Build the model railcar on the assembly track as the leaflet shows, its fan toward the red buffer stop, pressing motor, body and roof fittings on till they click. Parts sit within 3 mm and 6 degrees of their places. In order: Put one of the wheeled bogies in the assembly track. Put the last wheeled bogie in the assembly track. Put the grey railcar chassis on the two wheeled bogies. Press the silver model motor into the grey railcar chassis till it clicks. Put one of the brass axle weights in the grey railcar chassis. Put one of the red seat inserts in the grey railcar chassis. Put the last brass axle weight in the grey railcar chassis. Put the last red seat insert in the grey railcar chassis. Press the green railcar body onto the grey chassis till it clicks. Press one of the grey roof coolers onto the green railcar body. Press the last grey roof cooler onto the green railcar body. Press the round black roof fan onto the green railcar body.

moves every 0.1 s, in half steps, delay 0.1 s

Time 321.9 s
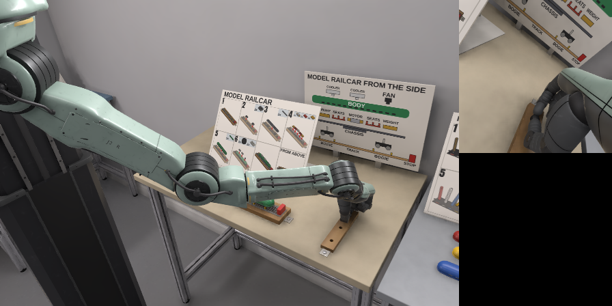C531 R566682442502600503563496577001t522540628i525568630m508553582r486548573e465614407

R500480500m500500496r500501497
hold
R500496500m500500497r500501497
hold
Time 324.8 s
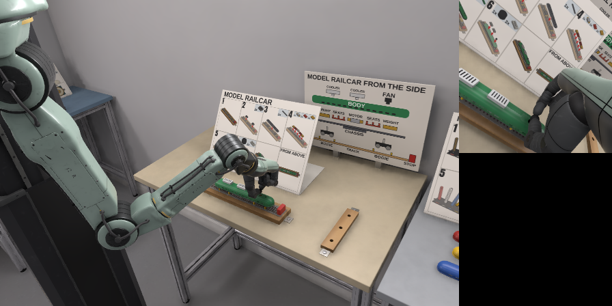C531 R502669461503600503563496577002t522540628i525568630m508554576r486552567e409643408

R500506500
R500508500
R500508500
R500506500
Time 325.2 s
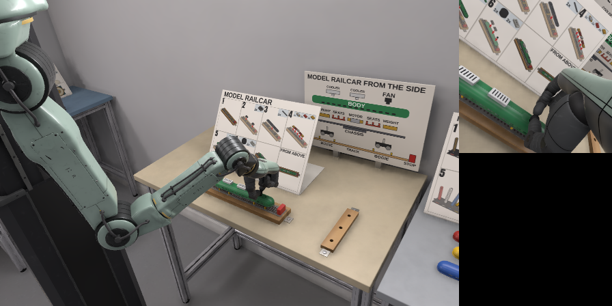C531 R502670461503600503563496578002t522540628i525568630m508554576r486552567e408643408

R500504500
hold
hold
hold
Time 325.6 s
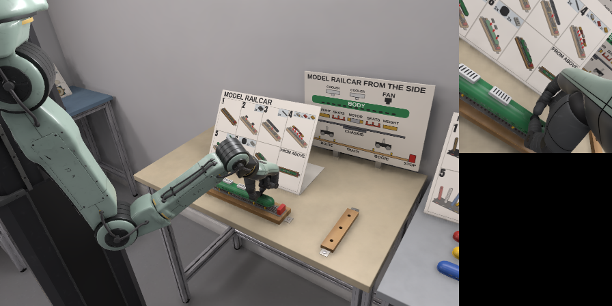C531 R502671461503600503563496578002t522540628i525568630m508554576r486552567e408643408

R498504499
R498506499
R498506499
R498508499
hold
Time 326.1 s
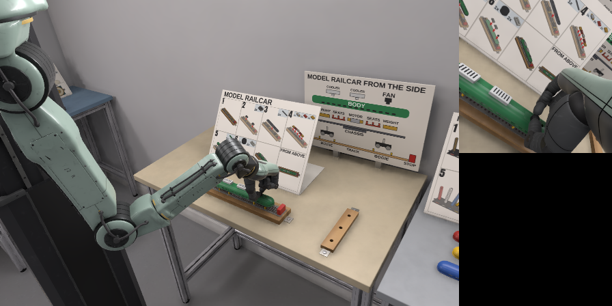C531 R502671461503600503563496578002t522540628i525568630m508554576r486552567e408643408

hold
R498502499
R498498499
R498496499
R498494499
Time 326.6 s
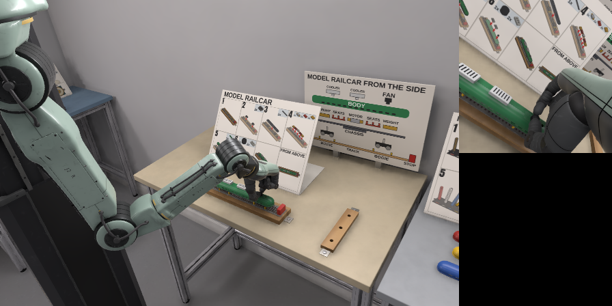C531 R502671461503600503563496578002t522540628i525569631m508554576r486552567e408643408

hold
R500496500
hold
hold
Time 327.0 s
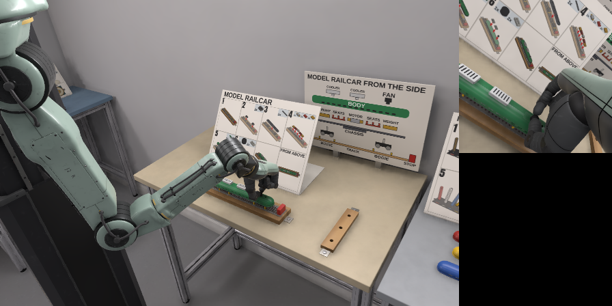C531 R502671461503600503563496578002t522541629i525568631m508554576r486552567e408643408

Rt501504499i501495498
Rt500501499i500498499
Rt500499500i500501500
hold
R500498500t500498500i500502500
Rt500497500i499505500m500499504r500498504
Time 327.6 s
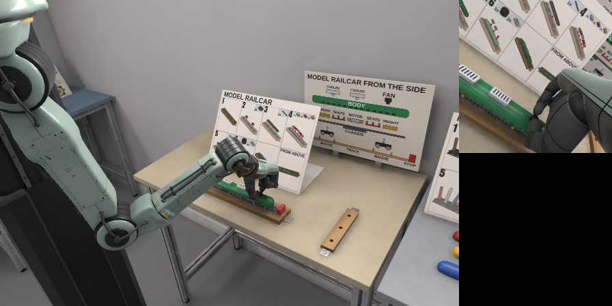C531 R502670461503600503563496578003t522540629i525569631m508554576r486552567e408643408

Rt500497500i499506500m500498508r500499506
Rm500498509r500499506
R499496498t501500500m499500507r500499506
R495482495t500497500i499503500m499501506r500499505
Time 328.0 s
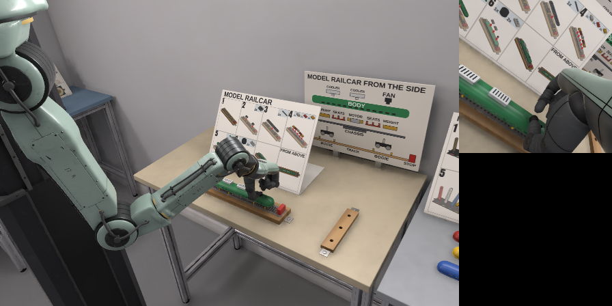C531 R502670461503600503563496578007t522537629i524575631m508552585r486550574e408643408

R492464491t500494501i499506499r500498505
R483448479t500491501i499509499
R472438465t500490501i499510500
R465434457t500492501i499508500
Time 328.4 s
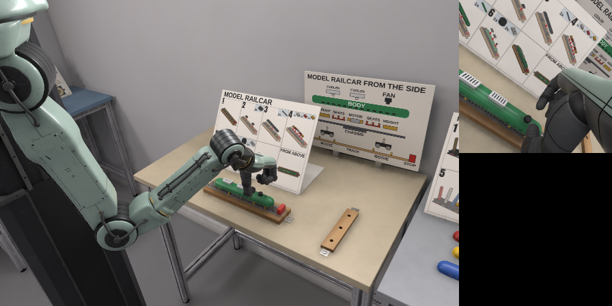C531 R498659456503600503563495578022t522528629i522585630m507553589r486548579e408644407

R465434457t500496499
R467442462t500498499
R474452468
R480464476
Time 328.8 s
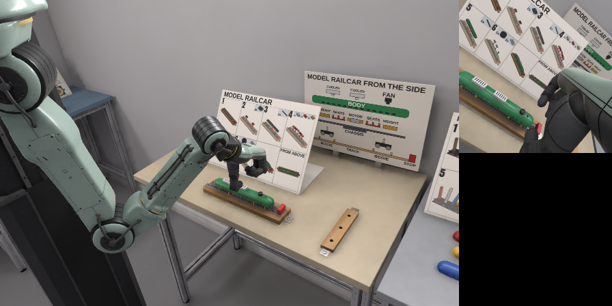C531 R491646448504600504563495578028t522524629i522589630m507553589r486548579e407644406

R486474484
R492486491
hold
hold
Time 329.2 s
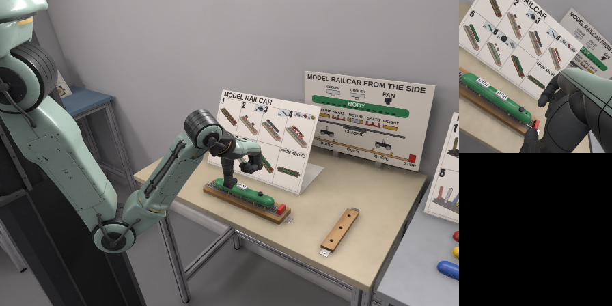C531 R489643446503600503563496578028t522523629i522589630m507553589r486548579e408643405

hold
hold
hold
hold
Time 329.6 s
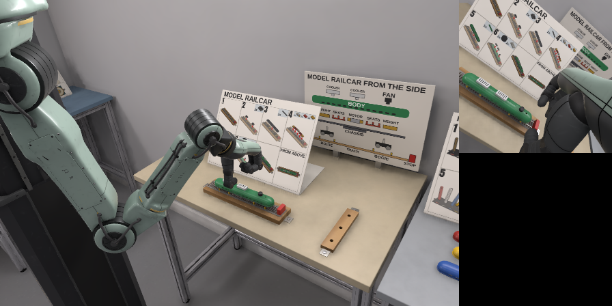C531 R489643446503600503563496578028t522523629i522589630m507553589r486548579e409643406

hold
hold
hold
hold
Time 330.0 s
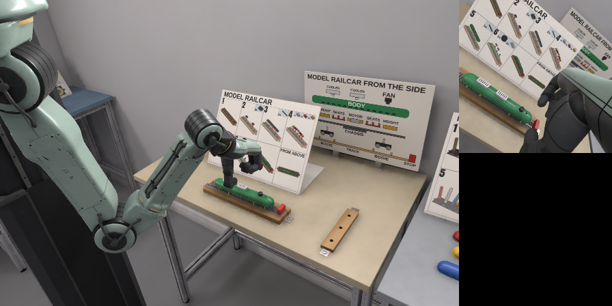C531 R489643446503600503563496578028t522523629i522589630m507553589r486548579e409643406

done
